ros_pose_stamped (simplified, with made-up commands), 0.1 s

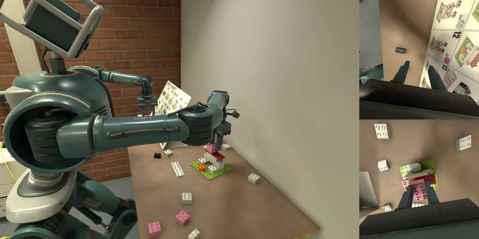R 550 -28 864, 0 1 -100, 26 -97 -1, 30. L 336 402 856, -1 0 -100, 100 -5 -1, 48. Base. Camera 191 -659 1287, 28 88 -39, 95 -30 0
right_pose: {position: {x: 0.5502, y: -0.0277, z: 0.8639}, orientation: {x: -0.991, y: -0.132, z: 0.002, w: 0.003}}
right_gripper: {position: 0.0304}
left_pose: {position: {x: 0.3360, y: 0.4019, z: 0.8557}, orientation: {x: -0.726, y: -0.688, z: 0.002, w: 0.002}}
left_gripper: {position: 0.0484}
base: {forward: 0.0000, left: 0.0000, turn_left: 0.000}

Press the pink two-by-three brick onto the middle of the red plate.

right_pose: {position: {x: 0.5502, y: -0.0276, z: 0.8625}, orientation: {x: -0.991, y: -0.131, z: 0.001, w: 0.003}}
right_gripper: {position: 0.0206}
left_pose: {position: {x: 0.3359, y: 0.4020, z: 0.8556}, orientation: {x: -0.726, y: -0.688, z: 0.002, w: 0.002}}
base: {forward: 0.0001, left: 0.0000, turn_left: 0.000}
